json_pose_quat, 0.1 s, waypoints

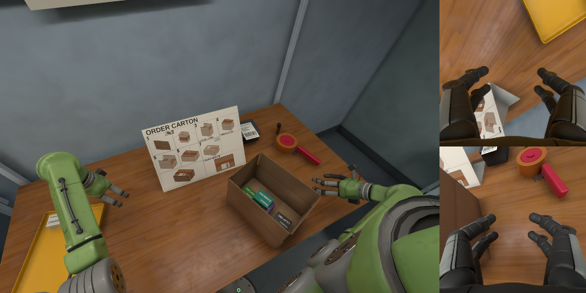R 406 -492 114, 66 33 -68, 22 -94 -25, 56, tips 18 -36 146, 18 36 147, -18 36 147, -18 -36 147. L 490 322 146, 17 -9 -98, 62 79 4, 83, tips 18 49 146, 18 -49 147, -18 -50 147, -18 49 147. Base. Camera 108 -15 799, 63 -11 -77, -18 -98 0
{"right": {"position": [0.406, -0.492, 0.114], "rotation": [0.159, -0.914, -0.055, -0.369], "gripper": 0.056, "thumb": [0.018, -0.036, 0.146], "index": [0.018, 0.036, 0.147], "middle": [-0.018, 0.036, 0.147], "ring": [-0.018, -0.036, 0.147]}, "left": {"position": [0.490, 0.322, 0.146], "rotation": [0.097, 0.326, 0.940, -0.014], "gripper": 0.083, "thumb": [0.018, 0.049, 0.146], "index": [0.018, -0.049, 0.147], "middle": [-0.018, -0.050, 0.147], "ring": [-0.018, 0.049, 0.147]}, "base": [0.000, 0.000, 0.000]}

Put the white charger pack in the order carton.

{"right": {"rotation": [0.161, -0.913, -0.058, -0.370], "gripper": 0.055, "middle": [-0.018, 0.036, 0.146]}, "left": {"position": [0.487, 0.400, 0.133], "rotation": [0.067, 0.223, 0.972, -0.013], "thumb": [0.018, 0.050, 0.146], "index": [0.018, -0.050, 0.147], "middle": [-0.018, -0.049, 0.147], "ring": [-0.018, 0.050, 0.146]}}
